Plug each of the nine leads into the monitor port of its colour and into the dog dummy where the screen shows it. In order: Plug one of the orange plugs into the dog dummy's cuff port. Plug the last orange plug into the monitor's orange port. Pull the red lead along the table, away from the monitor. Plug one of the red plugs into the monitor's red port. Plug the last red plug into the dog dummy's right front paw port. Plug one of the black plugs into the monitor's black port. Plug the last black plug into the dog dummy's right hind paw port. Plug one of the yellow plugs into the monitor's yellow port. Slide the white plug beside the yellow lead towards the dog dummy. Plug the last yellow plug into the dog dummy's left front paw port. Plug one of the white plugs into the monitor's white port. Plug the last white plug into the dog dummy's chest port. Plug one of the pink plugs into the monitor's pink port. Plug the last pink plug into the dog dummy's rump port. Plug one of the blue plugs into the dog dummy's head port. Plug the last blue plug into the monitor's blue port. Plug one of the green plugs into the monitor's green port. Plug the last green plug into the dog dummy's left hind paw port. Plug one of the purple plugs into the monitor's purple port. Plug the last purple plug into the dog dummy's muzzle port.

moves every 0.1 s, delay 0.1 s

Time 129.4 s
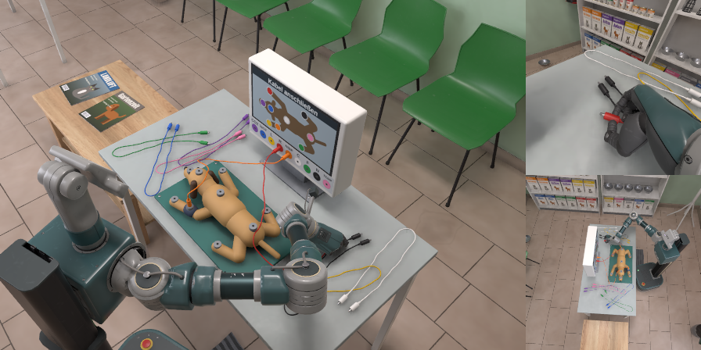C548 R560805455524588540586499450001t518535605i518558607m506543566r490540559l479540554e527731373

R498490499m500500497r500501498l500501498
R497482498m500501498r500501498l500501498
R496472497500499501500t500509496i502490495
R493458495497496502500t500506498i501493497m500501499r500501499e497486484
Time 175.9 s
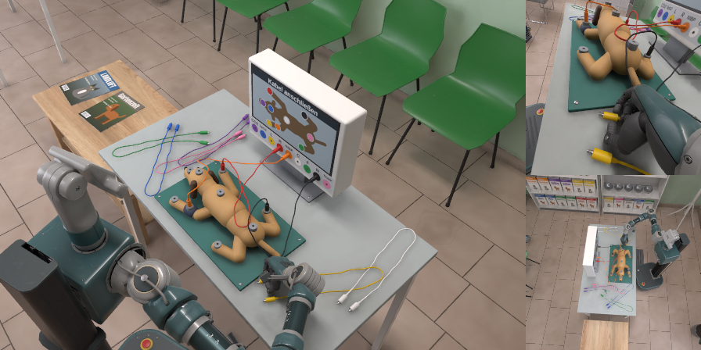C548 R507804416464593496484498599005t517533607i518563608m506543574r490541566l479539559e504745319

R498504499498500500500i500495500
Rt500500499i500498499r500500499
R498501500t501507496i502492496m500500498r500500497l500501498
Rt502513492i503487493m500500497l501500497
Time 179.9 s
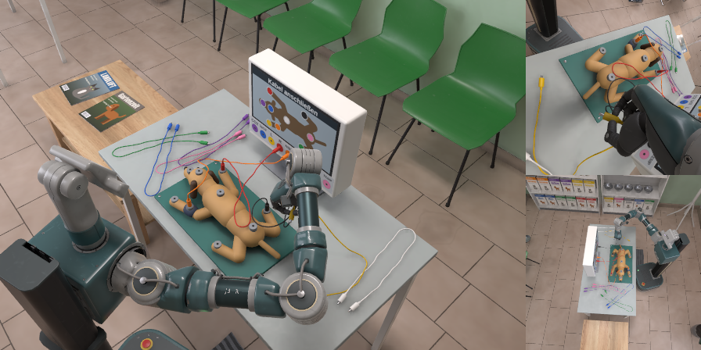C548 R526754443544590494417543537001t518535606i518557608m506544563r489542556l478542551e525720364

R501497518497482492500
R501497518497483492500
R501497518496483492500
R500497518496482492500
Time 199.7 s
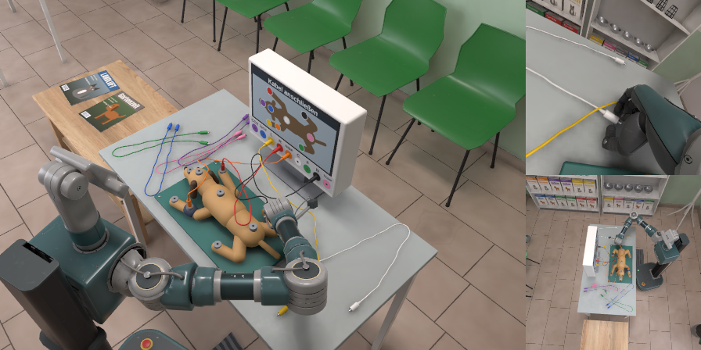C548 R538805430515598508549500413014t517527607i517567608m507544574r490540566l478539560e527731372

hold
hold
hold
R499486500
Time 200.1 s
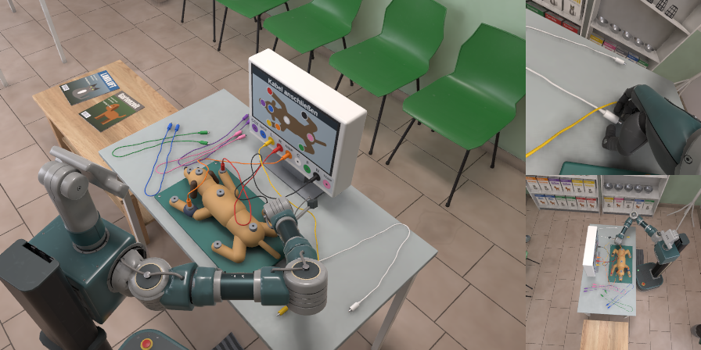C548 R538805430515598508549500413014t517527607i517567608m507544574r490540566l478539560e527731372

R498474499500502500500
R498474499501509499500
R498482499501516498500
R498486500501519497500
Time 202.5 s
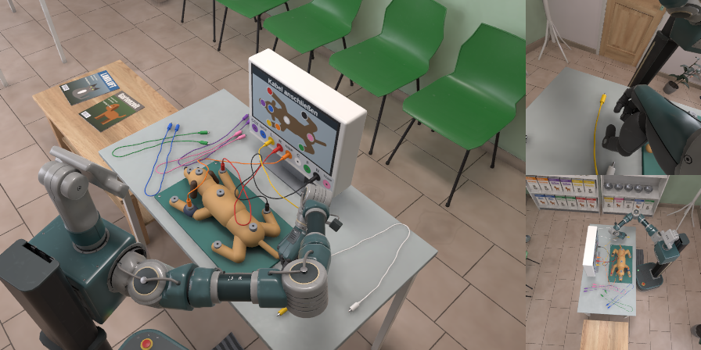C548 R529786412518593469414500449014t517527607i517567608m507544574r490540566l478539560e526724366

R494501489498519499500
R494501489498520499500
R494500489498520499500
R494500489498520499500
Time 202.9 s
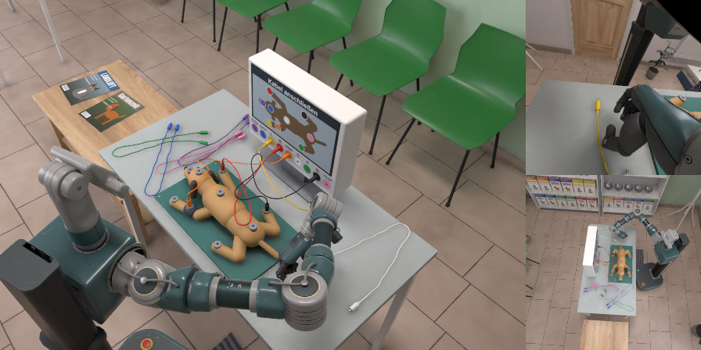C548 R527786408510592463404499472014t517527607i517567608m507544574r490540566l478539560e525726362

R494501489498520499500
R494502489497519499500
R494503490497519500500
R495505491498520500500
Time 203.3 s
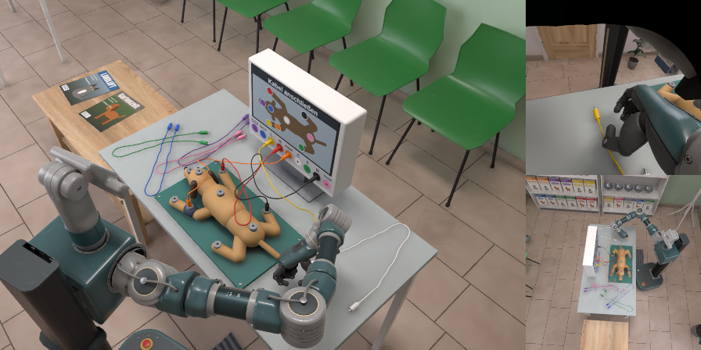C548 R525787403500591458400500500014t517527607i517567608m507544574r490540566l478539560e524729354

R496507492498520500500
R497510493498520500500
R498511496497519500500
R499511498498518501500
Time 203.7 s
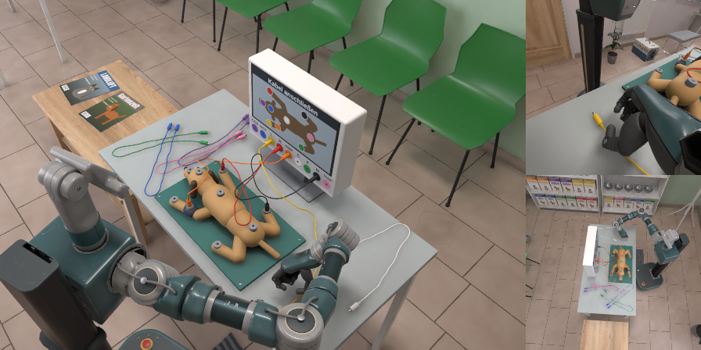C548 R523791400486589457405500532014t517527607i517567608m507544574r490540566l478539560e521734345

R499509499498515501500
R499509498499511500500
R499509499499507500500
R499506499500504500500
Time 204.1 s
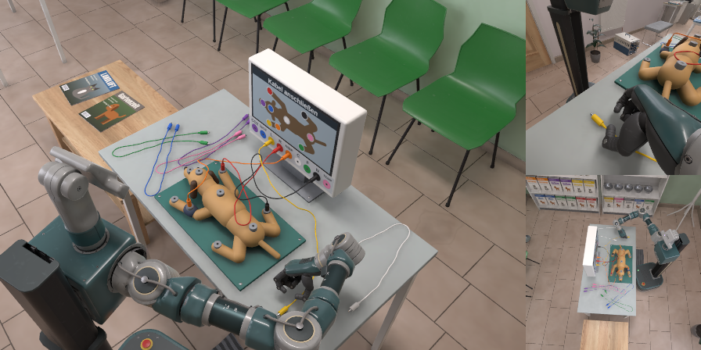C548 R523795400477588458412500548014t517527607i517567608m507544574r490540566l478539560e520735342

hold
hold
hold
R495502494t500499500i500501500
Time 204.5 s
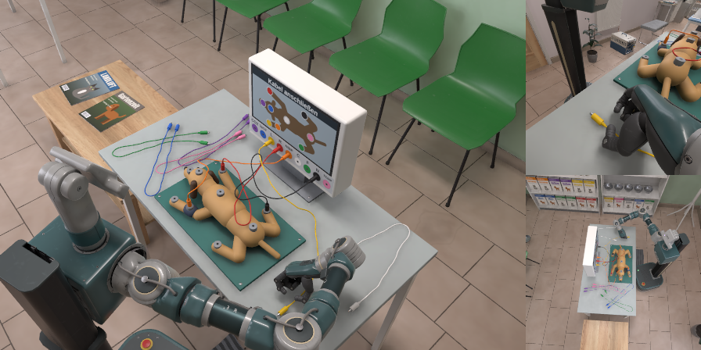C548 R523796400477588459413500549014t517527607i517567608m507544574r490540566l478539560e520736342

R491507489
R489512485
R490515486
R493516491
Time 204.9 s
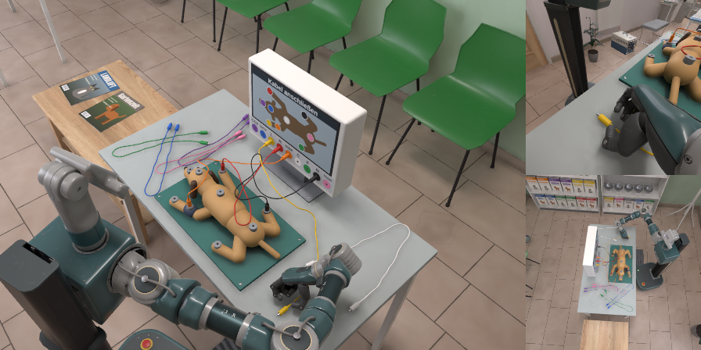C548 R520801395477588459413500549015t517526607i517568608m507544574r490540566l478539560e518738337

R497515496
R498512499
R499508500
R499504500
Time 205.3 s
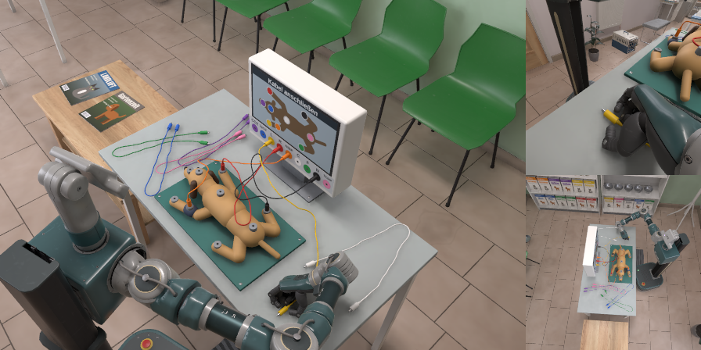C548 R520805394477588459413500549015t518526606i517568608m507544574r490540566l478539560e518738338

Rt499499500
R499502499500501500500t499503500i500498500
Rt499505500i500496500
Ri500496501
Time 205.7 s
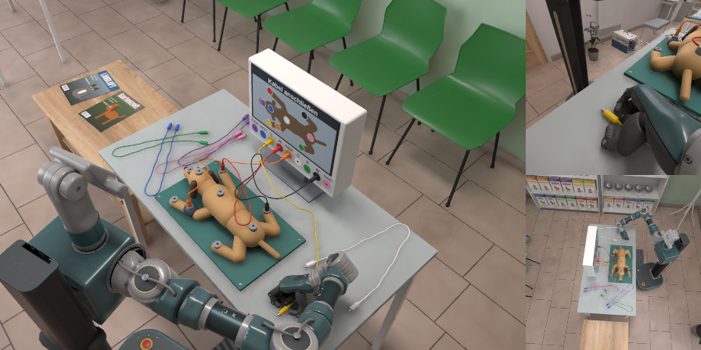C548 R520806394477588459413500549013t519528606i518566607m507544574r490540566l478539560e518738338

R498502499i500496501
Ri501496501
Rt499502501i501496501
Ri500496501
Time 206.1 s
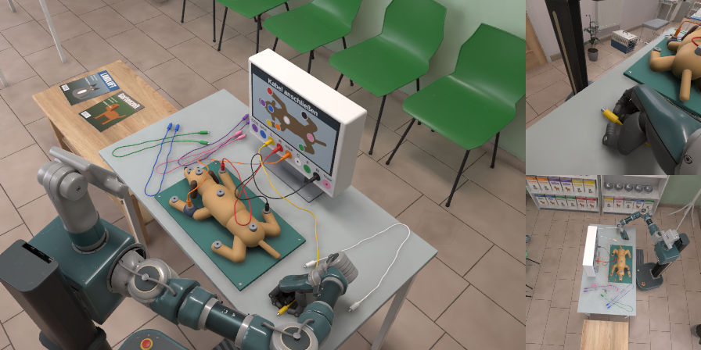C548 R519806394477588459413500549007t519531606i518562607m507544574r490540566l478539560e518738338

Rt499503500i500495500
Rt499502500i499500500
Rt500504498i501496498m500500499r500500499l501500499
Rt500509495i501491495m500500497r500500497l501500497
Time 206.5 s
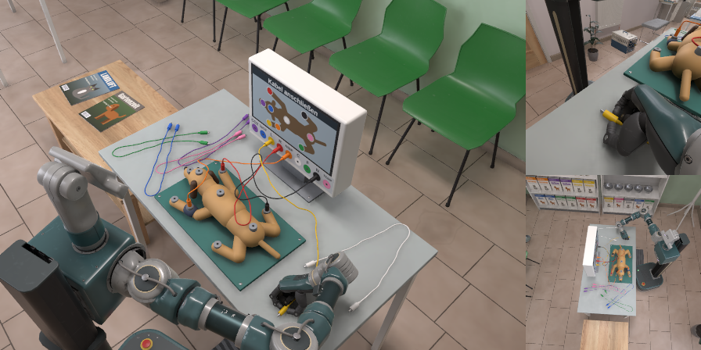C548 R519806394477588459413500549005t518532606i518560607m507544574r490540566l478539560e518738338

Rt501513494i503487493
Rm500500497r500500497l501500497
Rt502512495i502487494m500500497r500500497l501500497
Ri498487493m500500497
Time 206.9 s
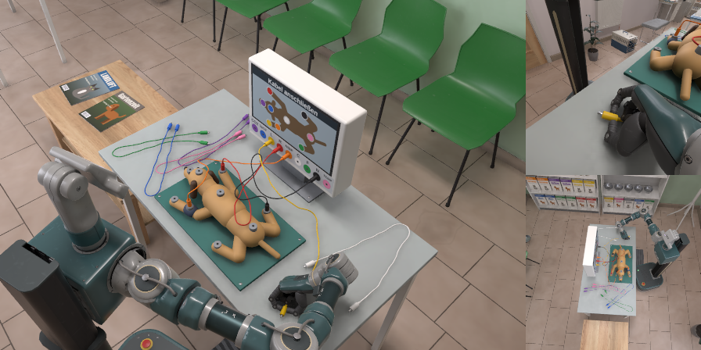C548 R519806394477588459413500549001t518535604i524558607m507544571r490540563l479539556e518738338

Rm500500497r500500497l500500498
Rm500500497r500501497l500500498
hold
R499497500m500500497r500501497l500501498
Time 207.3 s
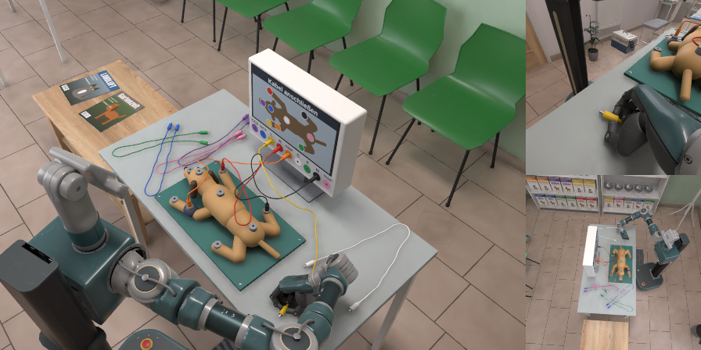C548 R519806394476588459413499549001t518535605i519558607m507544567r490541559l479539554e518738338

R499492500
R499485501t502511495i502488493m500500497r500501498
R499477502t501506498i501492496m500501498l500501499
R498464505503499498500t501504499i501494497r500501499
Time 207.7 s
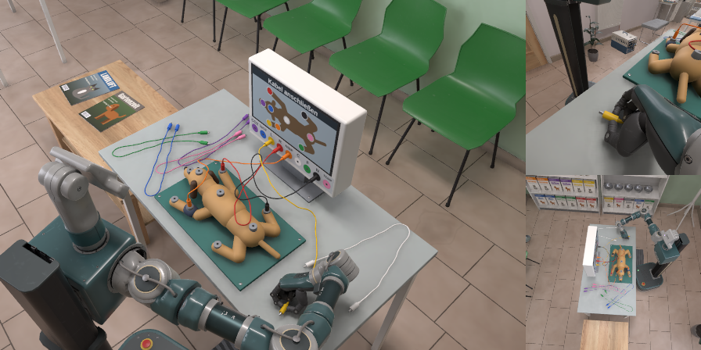C548 R520802394477588459413500549001t518535605i518558607m507544564r490541557l479540552e517738337

R498451508506498496500r500501499l500501499
R497444510508497495500
R497443512509496495500t501507497i501493496
R497444513509496495500t502508496i502491495
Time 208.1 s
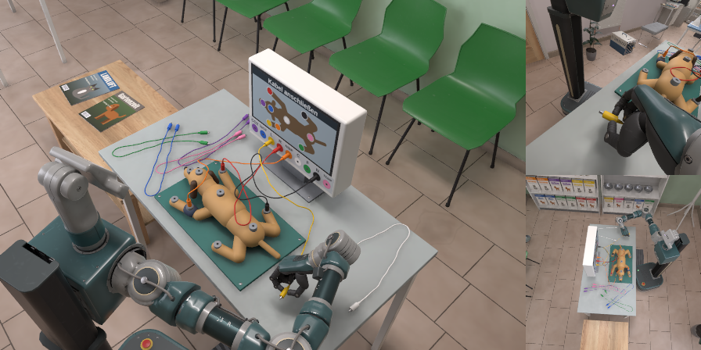C548 R519782398483593467411500547003t518534606i518558608m507545563r490542556l478541551e516738334

R498444514510496495500t502510495i502490494
R497445515510496495500t502511494i503489493
R496445516510496495500t502512494i503488493
R494447519510496495500t502513494i502487492
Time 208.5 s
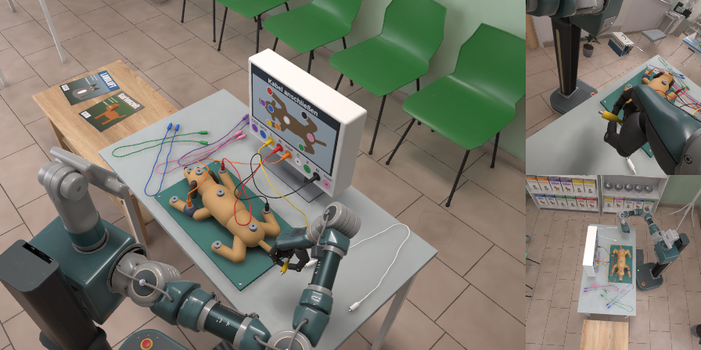C548 R519759404492598480409501541002t518535605i522558607m507545563r490542556l478542551e517736336

R492448522510496495500i497486492
R489451526510496496500t504514494
R486455530510497496500t503512494i502488493r499501500
R481461534511497496500t503514493i503487492e505477521
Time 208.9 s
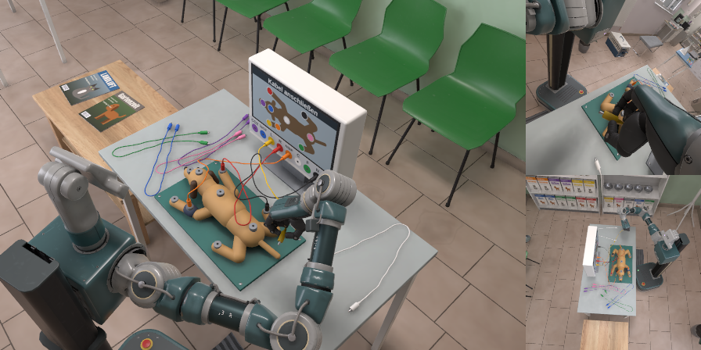C548 R515736416500600496407501536002t518535606i519557608m507545563r490543556l478542551e521727346

R476467538511496496500t502513494i502488493
R472476541511496495500t503513493i502487492
R470484544511496496500t503514493i502486492
R467491544511497496500
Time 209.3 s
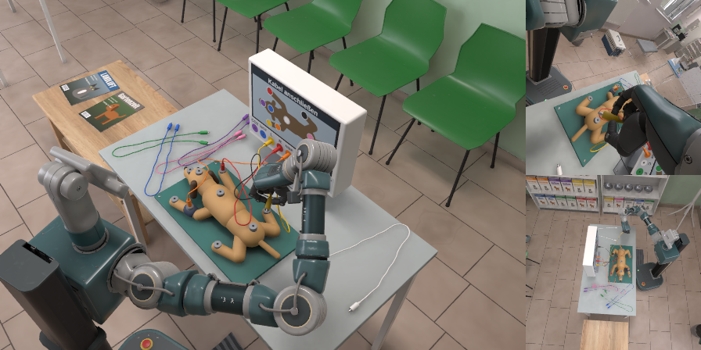C548 R505725434506599511405502531002t519535606i518557608m507545563r489543556l478542551e523718356

R465495543511497497500i503487492
R461500540512496497500
R459504538512496497500e500490517
R456508535512496497500
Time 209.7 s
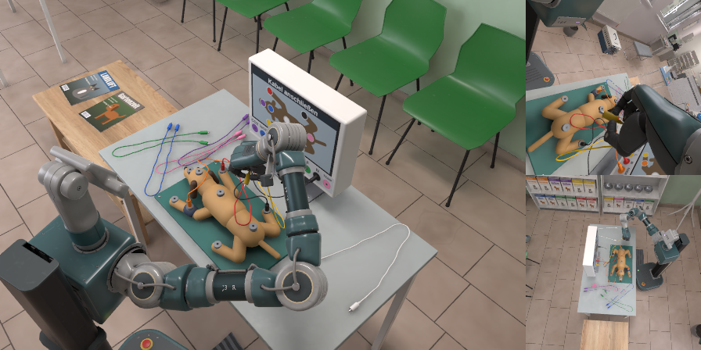C548 R490724452509596527403502526002t519535606i518557608m507545563r489543556l478542551e523713365

R455510533512497497500
R453514529512497497500
R452517526512496497500
R452520524512496497500
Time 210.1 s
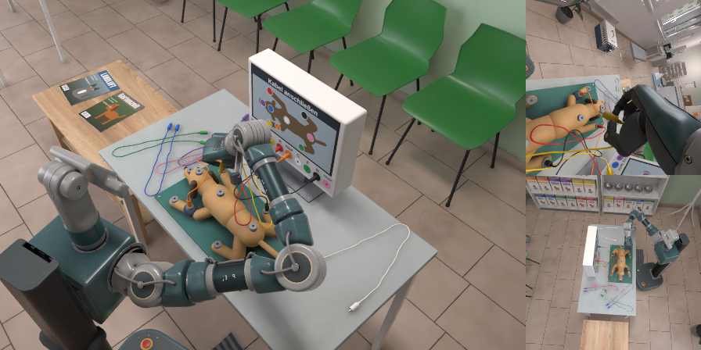C548 R473728463512591541402503522002t519535606i518557608m507545563r489543556l478542551e523710372

R452523523512496498500e498494520
R453525522512496498500
R454528522512496498500
R457532522512497498500
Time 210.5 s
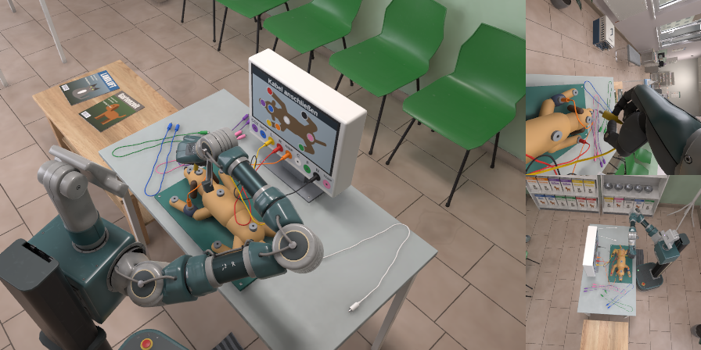C548 R454737474512582555401503517002t519535606i518557608m507545563r489543556l478542551e522707381

R460536521512497498500
R465541519512496498500
R470546518512496498500
R476551516512496499500e502535534
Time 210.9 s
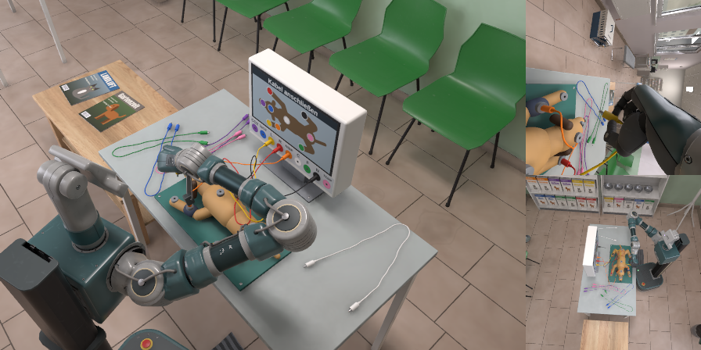C548 R437754484511570570401504512002t519535606i518557608m507545563r489543556l478542551e518706399

R480553513512495499500e507558530
R486551509511496499500e507572521
R489545505510497499500e506575510
R493536502507498500500t501512494e502563501
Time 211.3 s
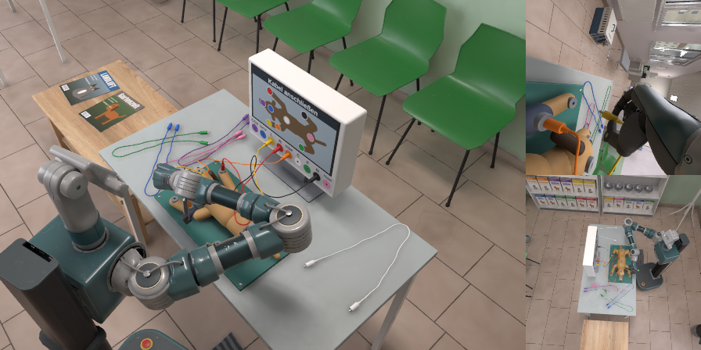C548 R431774489508559580400504507002t519535606i518557608m507545563r489543556l478542551e520732408

R497527500504499500500t501508497i502491495r500500499e502546494
R499516500t500505498i501494497e500527495
R499506500t501506498e501509497
hold
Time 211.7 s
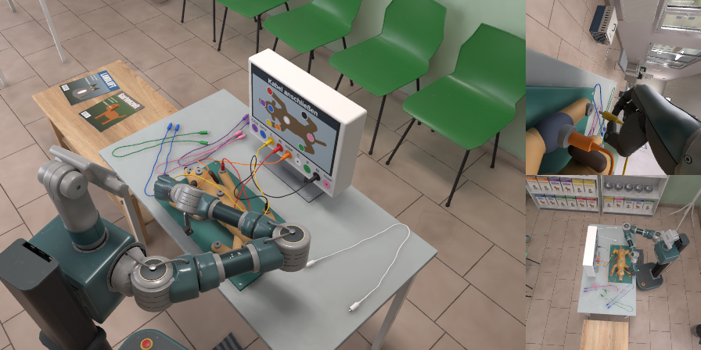C548 R431782490507556582400503506003t519534606i518557608m507545563r490543556l478542551e520745407

hold
hold
R498504499507499496500e499519495
R498507498512499494500e497536490
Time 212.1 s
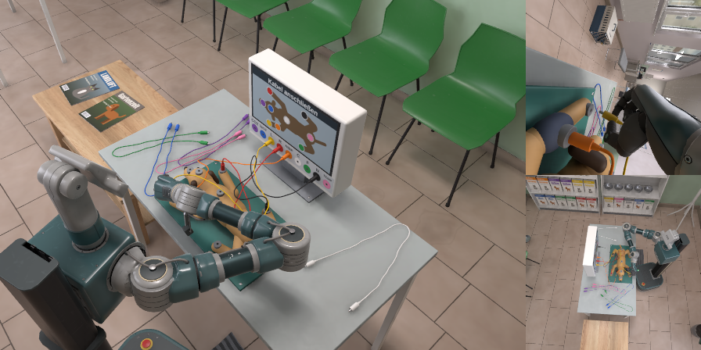C548 R431782490507555583400504506003t519534606i518557608m507545563r490543556l478542551e520745407

R498508498512500494500t501508497i501493496e497537489
R498506499508501496500t501507497e497526492
R498506500504500498500e497518494
R498506500e499513494
